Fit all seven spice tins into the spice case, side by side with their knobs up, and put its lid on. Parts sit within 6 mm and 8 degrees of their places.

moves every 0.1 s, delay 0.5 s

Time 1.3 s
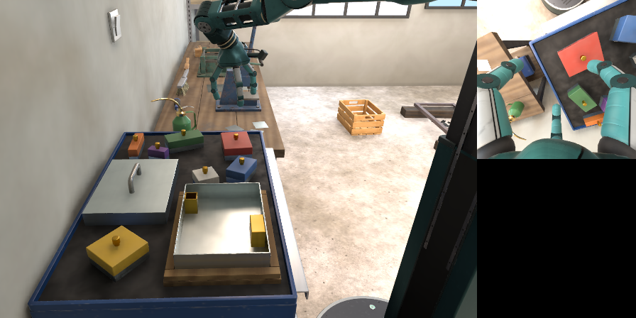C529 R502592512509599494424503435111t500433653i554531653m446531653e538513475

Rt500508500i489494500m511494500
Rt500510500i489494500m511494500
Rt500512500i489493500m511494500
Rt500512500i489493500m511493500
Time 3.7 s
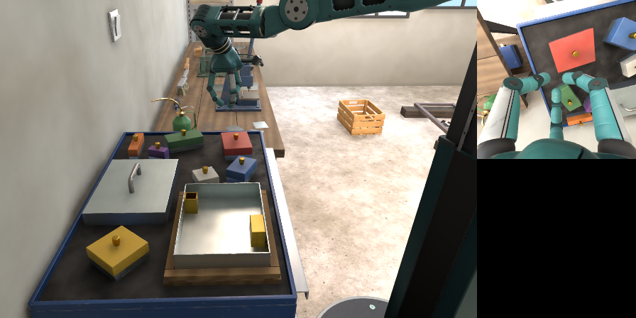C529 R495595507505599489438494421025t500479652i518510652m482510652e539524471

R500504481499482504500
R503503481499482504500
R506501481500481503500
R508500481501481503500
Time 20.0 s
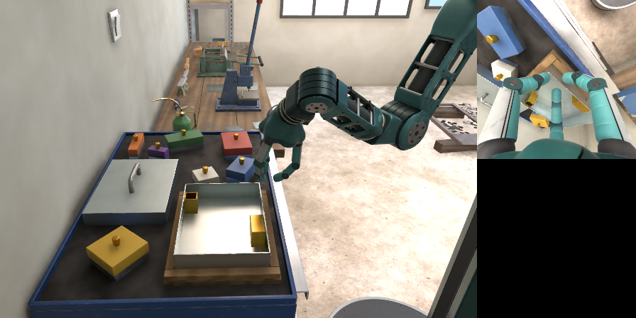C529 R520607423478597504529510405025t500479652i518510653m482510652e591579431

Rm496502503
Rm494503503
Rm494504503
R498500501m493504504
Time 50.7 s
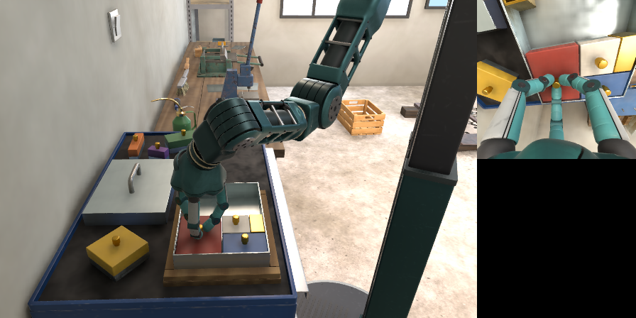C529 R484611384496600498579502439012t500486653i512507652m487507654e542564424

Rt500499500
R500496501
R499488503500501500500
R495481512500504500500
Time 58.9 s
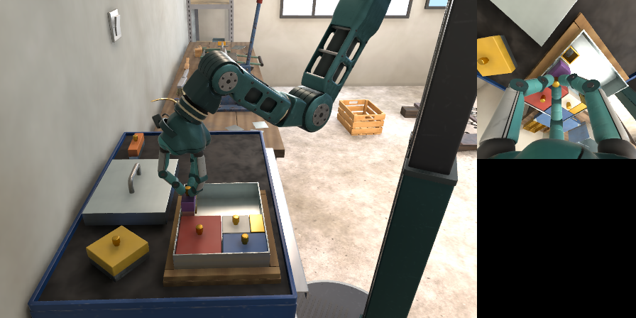C529 R477602404500600496597501524009t500486652i511506652m490506653e542575444

R499513500i494494496m507493496
R499509500i494494496m507493496
R500504500i494494496m507493496
R500502500i494494496m507493495
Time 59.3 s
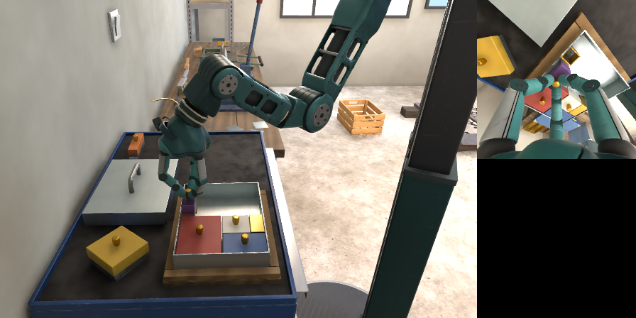C529 R477605404500600496597501524009t500486652i511506652m490506652e543576445

Ri494494496m507492495
Ri494494496m507492495
Ri494494496m507493495
Ri494494496m507493495
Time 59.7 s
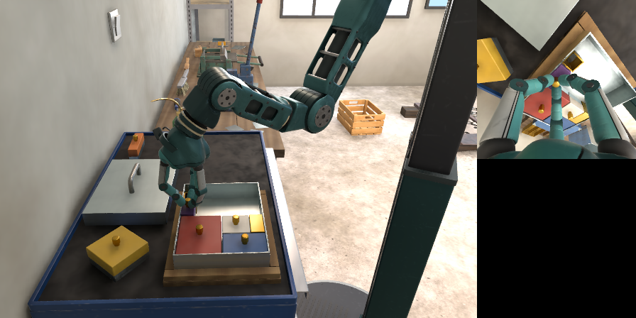C529 R477610404500600496597501524009t500486652i511506652m490506653e544577446

Rt500504498i497497498m504496498
Rt500499500i500500501m500500501
Ri501500500m499500500
Rt500499500i501501500m499501500
Rt500498499i502501499m498501499
Rt500497500i503501500m498501500
Rt500495500i505503500m494504500
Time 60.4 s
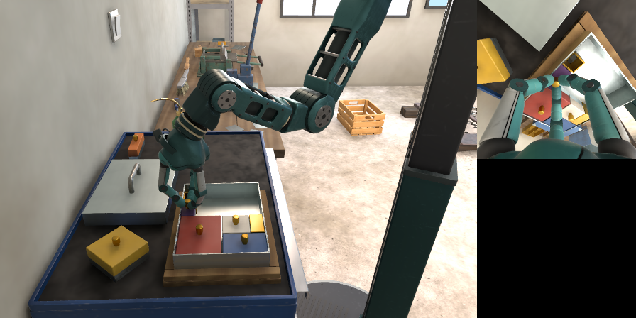C529 R477611404500600496597501524009t500486652i511506652m489506653e544577446

Rt500497501
hold
Ri502501500
R498495499
R494488496500499501500
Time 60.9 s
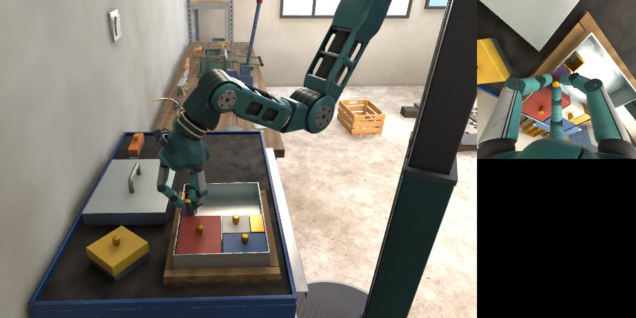C529 R477611404500600496597501524016t500482652i514508652m487508653e544577446

R484481487500497502500
R470478476500496504500
R458481467500494505500
R451491461500493506500
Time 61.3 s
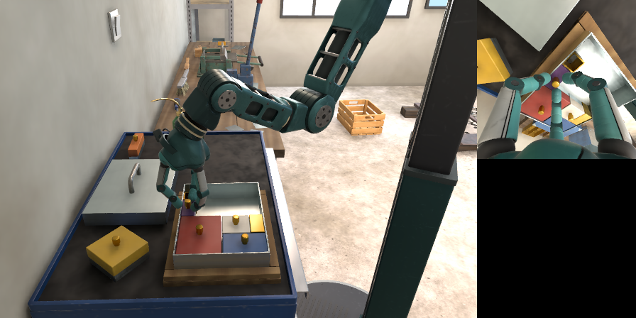C529 R477611404500600496597501524024t500480653i518510652m482510653e544577446

R452501462499493506500
R458507468499494506500
R471513478499496505500
R486520488
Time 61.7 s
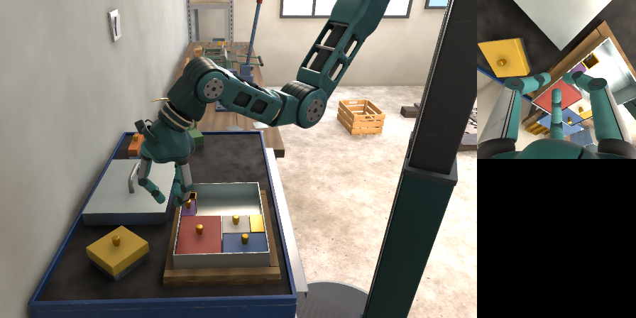C529 R467602397496600496596505529025t500480653i518510652m482511653e538571441

R495523496499499502500
R499523499
R500518500
R500511500
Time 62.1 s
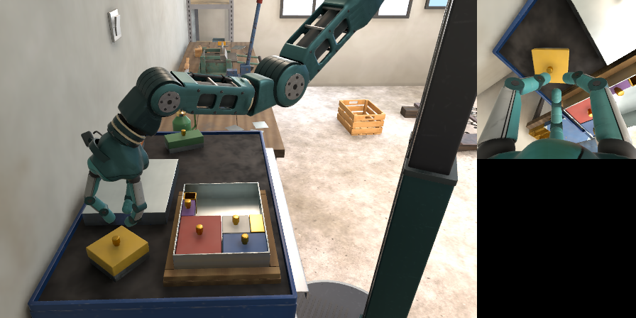C529 R447603382489599496592511538025t500480653i518510652m482511653e524555431

R500505500
hold
hold
hold
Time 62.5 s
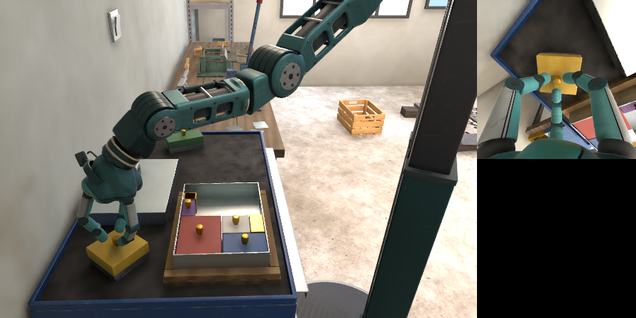C529 R445613380488599495591513539025t500480653i518510652m482511653e521549428

R500500500t500506500i496498500m505497500
hold
Rt500506500i496498500m505497500
Rt500506500i496498500m506497500
Rt500506500i496498500m505497500
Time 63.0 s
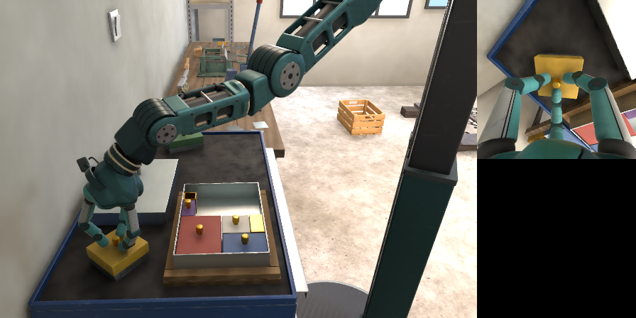C529 R445615380487599495591514539025t500480653i518510652m482510653e521549428

Rt500500499i496498500m502499499
Rt500504498i497498498m505497497
Rt500508496i493496495m509495494
Rt500511495i490494494m513493493
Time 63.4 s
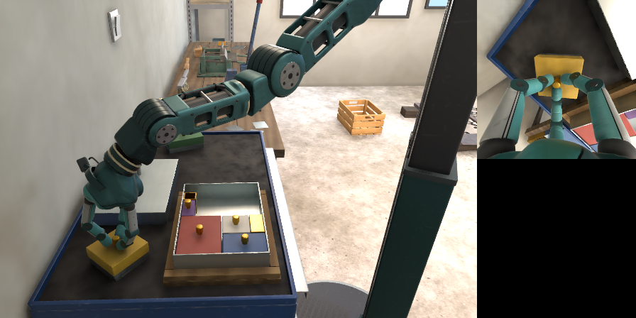C529 R445615380487599495591514539014t500486653i514508652m487508653e521549428

Rt500508496i492495495m510494494
R501495501m510494495
R503487502500501500500
R508477505500505500500
R517469510500509500500
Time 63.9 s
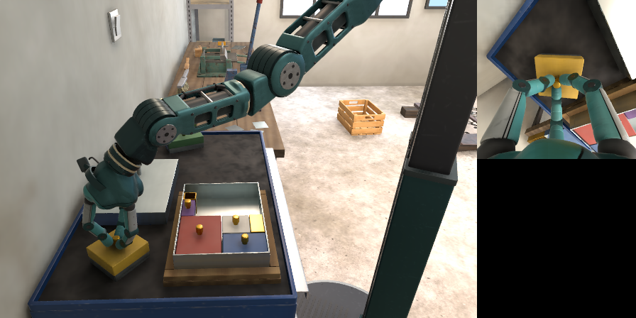C529 R445615380487599495591514539009t500489653i512507652m489506653e521549428

R524464515500513499500t500509496i490494495m512493494
R534465521500518499500t500510495i489493494m513492492
R543468527500524499500i488493494
R549480530501527498500
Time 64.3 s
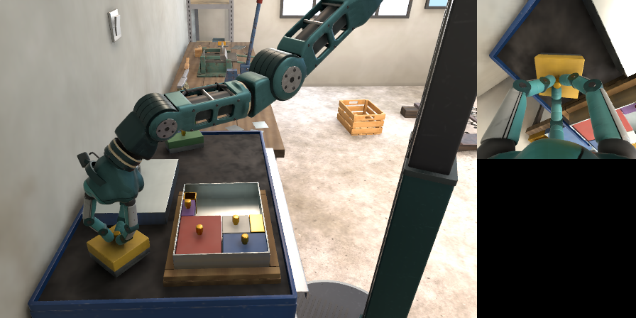C529 R446611380487599495592514538009t500489653i512507652m489506653e522551429

R550491531501528497500
R549499531501527497500i488493493
R548501530501526498500
R540506526501523498500
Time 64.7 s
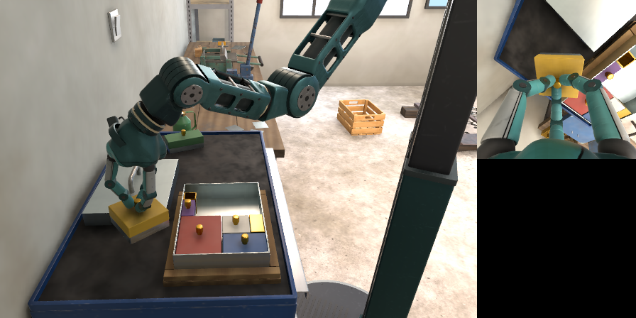C529 R458597388486599497598514516008t500489653i512507652m489506653e530561432

R530512519501518498500
R517514511501510499500
R506512505501504499500
R501507501
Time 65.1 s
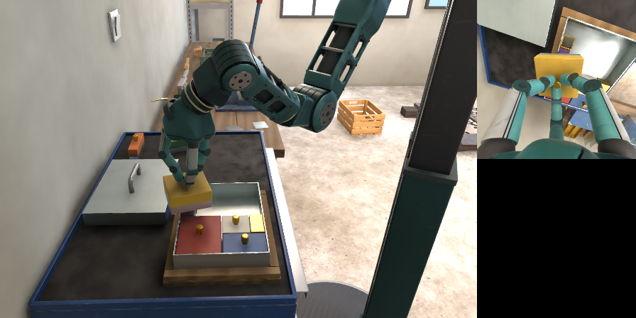C529 R480593401488599501596512476008t500489653i512507652m489506653e542571435

hold
hold
hold
R500501500500501501500
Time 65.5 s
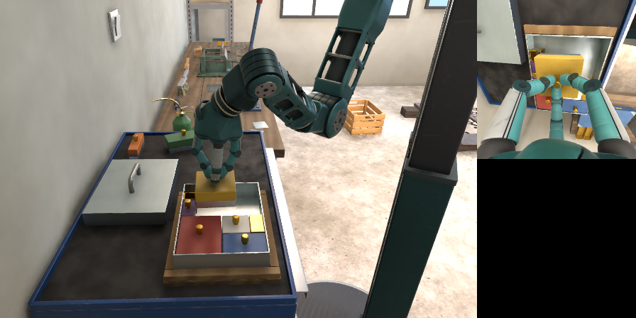C529 R491598409490599504589511456008t500489653i512507652m489506653e550577439

R499503500
R499505500
R500507501
R500511501
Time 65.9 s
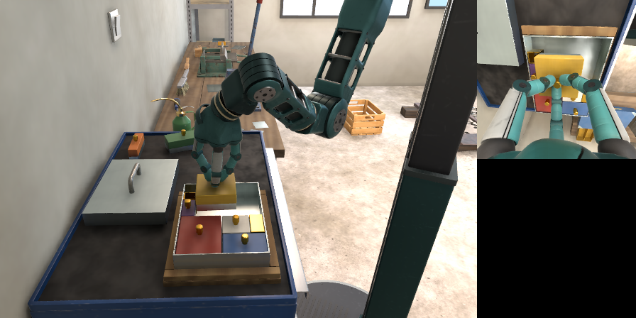C529 R491599409491599504589510455008t500489653i512507652m489506653e551577440

R500513500
R500515499
R499515499
R499514499
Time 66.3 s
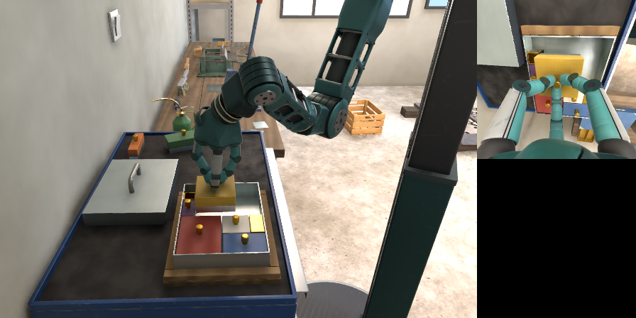C529 R490601409490599504588511455008t500489653i512507652m489506653e551577440

R499511499
R500506499
R500503500
R500501500
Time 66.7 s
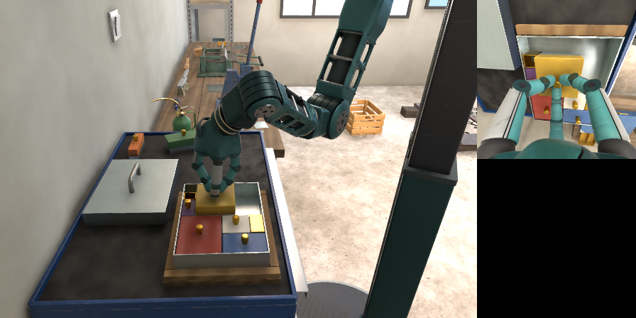C529 R490607408490599505588511455008t500489653i512507652m489506653e552579441

hold
hold
Rt500505498i494496497m507496497
Rt500501500i499500500m501500500
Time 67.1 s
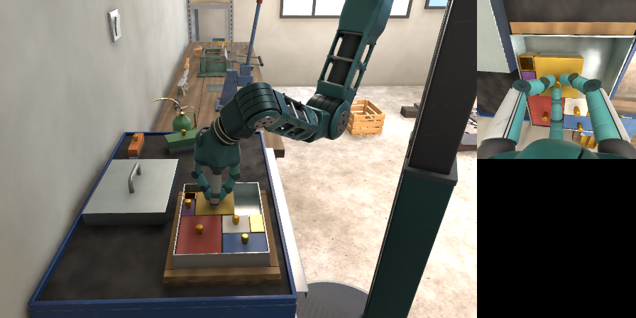C529 R490611408490599504588511455008t500489653i512507652m489506653e553579442

Rt500499500i501500500m499500500
Rt500498499i501501499m499501499
Rt500498499i502501499m498501499
Rt500498500i502501500
Rt500493500i506503500m494503500
Ri504502500m495503500
Ri502501500
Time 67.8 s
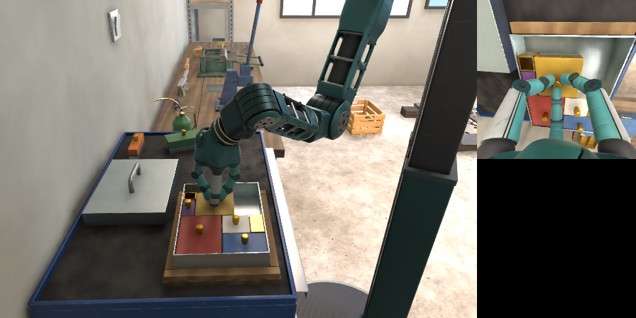C529 R490611408490599504588511455012t500487653i514508653m488507653e553579443

hold
R499496501
R498488503500501500500
R492480511499504500500
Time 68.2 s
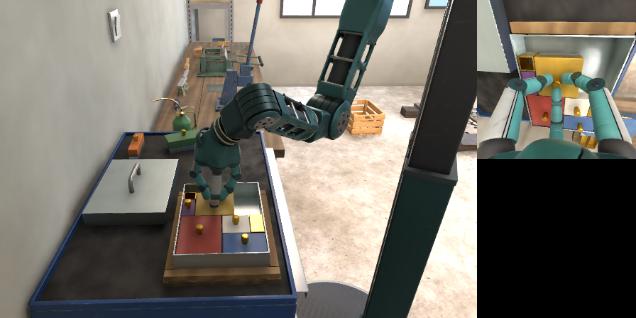C529 R490611408490599504588511455021t500482652i517510652m484509653e553579443

R483476523498507500500
R473481535497510500500
R466491545497513500500
R462498550497514501500
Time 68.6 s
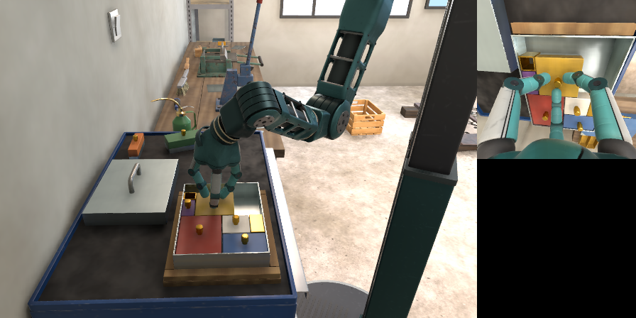C529 R490610408490599504588511454025t500479652i518510652m482511653e553579442

R462500550496515501500
R462500550496515501500
R462500550497515502500
R463499550497515502500
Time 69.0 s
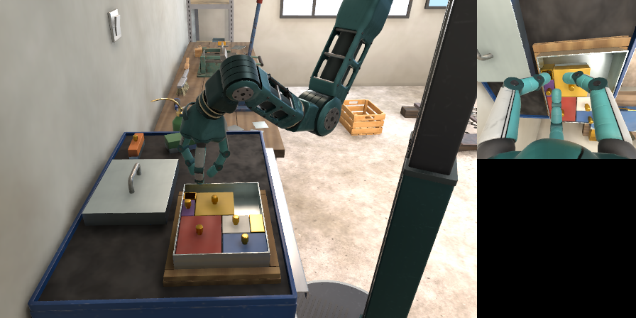C529 R481601420490600502582509444025t500479652i518510652m482511653e548578444

R463499550497515503500
R462500550497515503500
R462500550497515503500
R462500549497514503500
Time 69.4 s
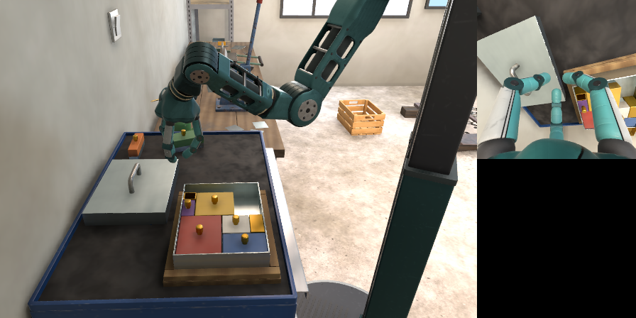C529 R464601442490599498567506426025t500479652i518510652m482511653e538575451

R462500549497514503500
R466502546497514503500
R471506539498512503500
R479513527499508503500
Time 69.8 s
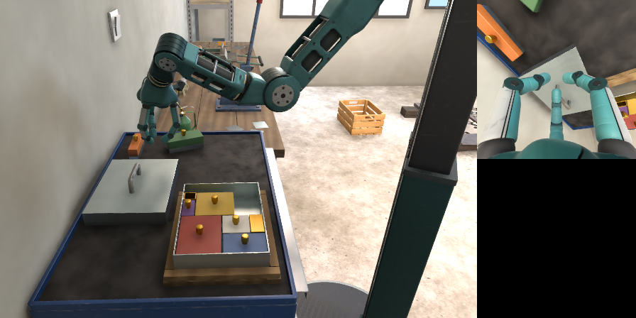C529 R447601464486599496549503413025t500479652i518510652m482511653e526569460

R489519514500504502500
R496522503501502501500
R499522499
R500517499
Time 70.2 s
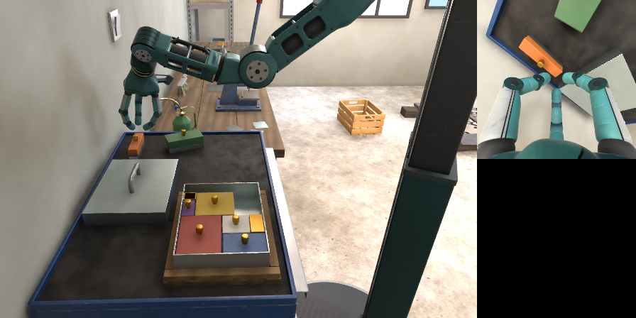C529 R432602484482598494529500404025t500479652i518510652m482511653e514558470

R500510500
R500505500
hold
hold
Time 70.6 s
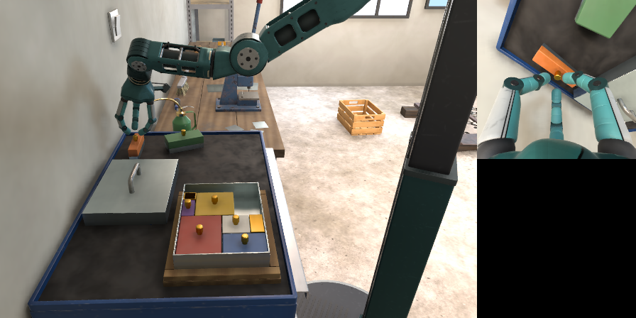C529 R427610490480598495523500403025t500479652i518510652m482511653e509551473

hold
hold
Rt500503500i499499500m503498500
Rt500505500i497498500m505497500
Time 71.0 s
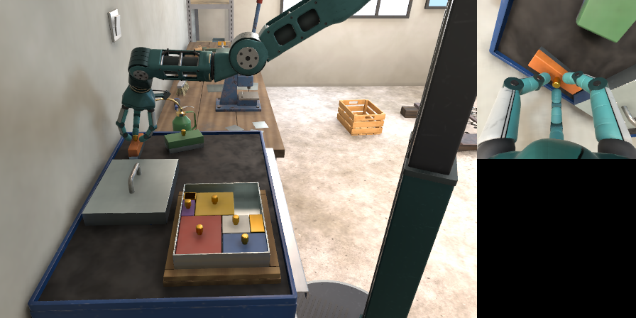C529 R427615490479598495523500403025t500479652i518510652m482511653e509551473

Rt500505500
Rt500505500i497498500m505497500
Rt500505500i496498500m505497500
Rt500505500m505497500
Rt500499500i496498500m501500499
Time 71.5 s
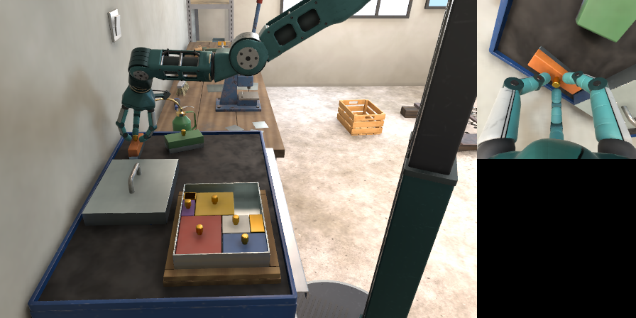C529 R427615490479598495523500403024t500480652i518510652m482510653e509551473

Rt500502499i498499499m504498498
Rt500506497i494497497m509495495
Rt500509496i492496495m511494494
R500499500
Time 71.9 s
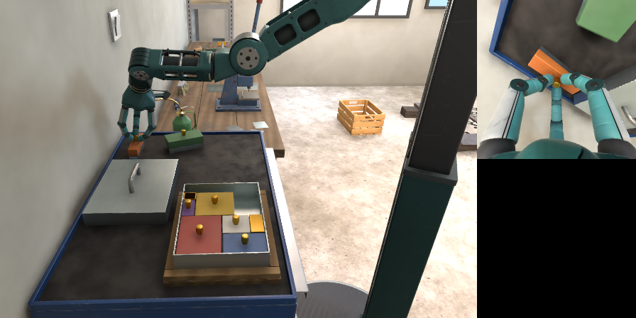C529 R427615490479598495523500403013t500486653i514508652m488507653e509551473

R503492497500498500500
R507483492500495500500
R514473484500489500500
R521465477500484499500
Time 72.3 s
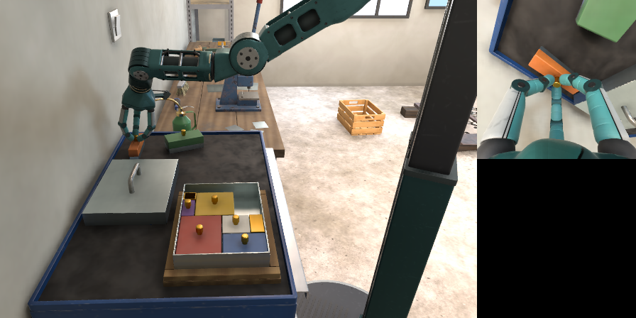C529 R427615490479598495523500403010t500488653i512507652m489506653e509551473

R527464471500481499500t500509496i490494495m512493494
R532467464500476499500t500510495i489493494m513492493
R536474458500472498500
R538486456500471498500
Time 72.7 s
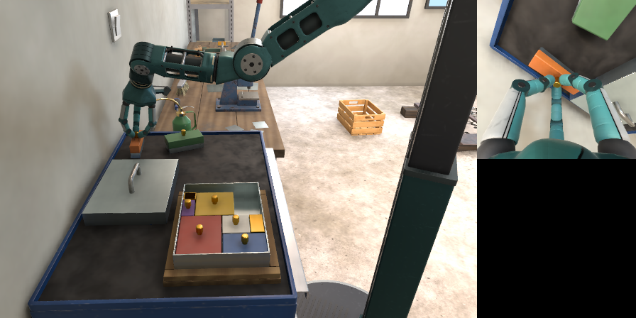C529 R429610488480598494529500404009t500488652i512507652m489506653e511554473

R538496455500470499500
R538500455501470499500
R539501456501471499500
R539501456500471499500
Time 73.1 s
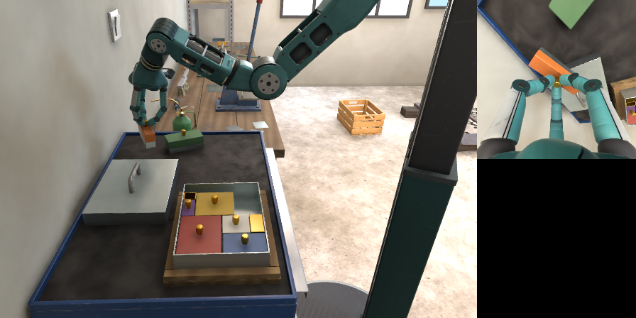C529 R442595473483598489558501418009t500488652i512507652m490506653e520565469

R538501455500470498500
R538500455501470498500
R537503457501471499500
R534509460500474499500
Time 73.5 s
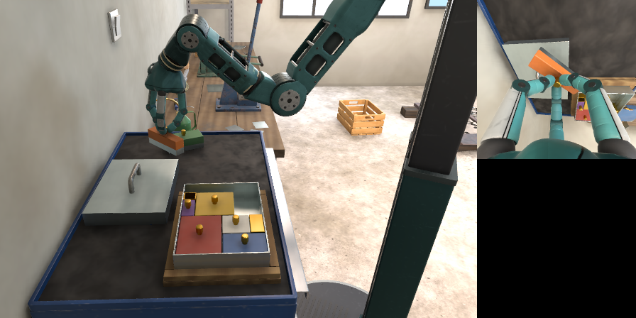C529 R459592454490598485587501451008t500488652i512507652m490506653e531573463

R528513466500478499500
R518513478499486500500
R509510490499493500500
hold
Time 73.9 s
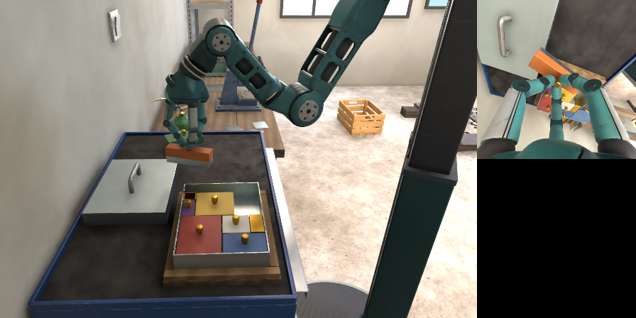C529 R476593435498599484600501493008t500488652i512507652m490506653e541578459

hold
R499500500
hold
hold
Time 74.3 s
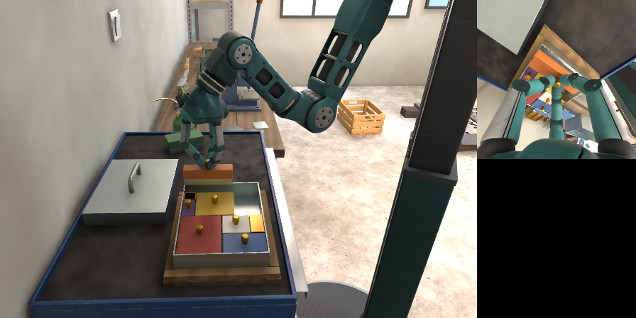C529 R486598422502599485598501520008t500488652i512507652m490506653e549581457

R500500500499502500500
R500501500499503500500
R500502500499502500500
R500504500
R500506500
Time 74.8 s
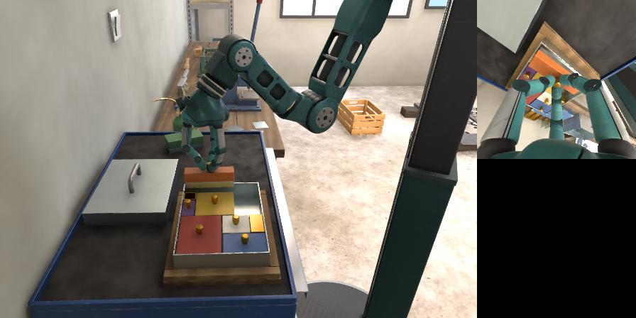C529 R486599422503599484598500521008t500488652i512507652m490506653e550582457

R500507500
R500507500
R500505500
hold
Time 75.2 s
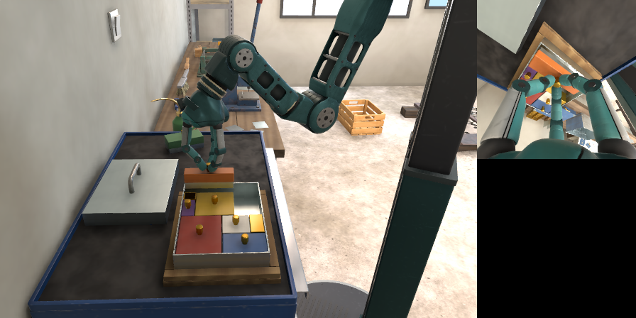C529 R486599422503599483598501519008t500488652i512507652m490506653e550582457

hold
R500503500
R500508500i489492493m512492493
R500513501i489492493
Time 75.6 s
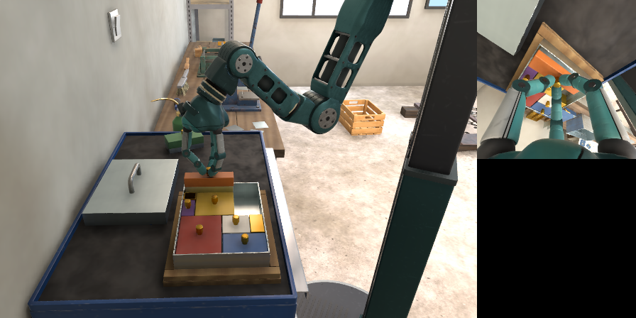C529 R486602422503598483598501519008t500488652i512507652m490506653e551583458

R500515501i489492494
R499513500i489492494m512492493
R499510500i489492494m512492493
R499507500i489492493m512492493
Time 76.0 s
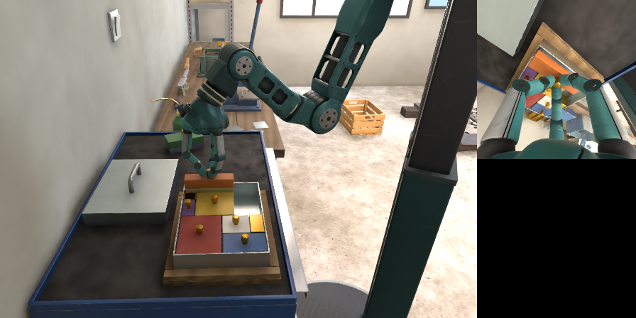C529 R486603422503598483598501519008t500488652i512507652m490506653e552583458

Ri489492493m512492493
R500501500i489492493m512492493
Ri489492493m512492493
Ri489492493m512492493
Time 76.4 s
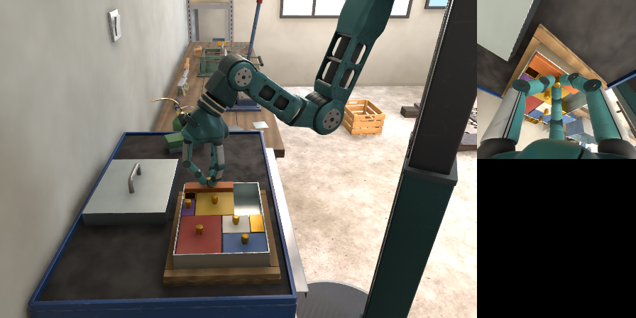C529 R486609422503598483598500519008t500488652i512507652m490506653e554584459

Ri490492493m512492493
Rt500507496i492494495m509494495
Rt500502499i497498499m503498499
Rt500499500i501500500m499500500
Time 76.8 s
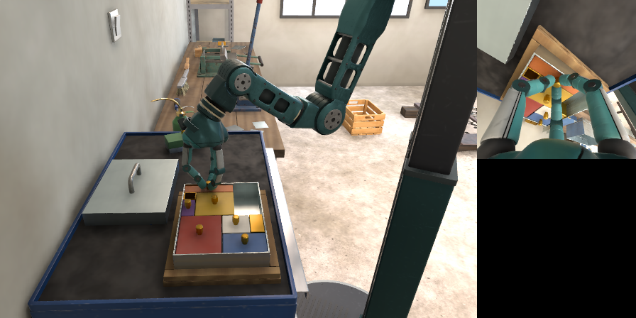C529 R486611422503598483598501519010t500487652i513507652m489506653e555584460

Rt500499500m499501500
Rt500498500i502501500m499501500
Rt500498500i502501500m498501500
Rt500494500i506503500m494503499
Rt500494500i508504501
Ri508505501
Ri508505502
R500500501i508504502
R500493503500501500500i508504503
R498485508501504500500
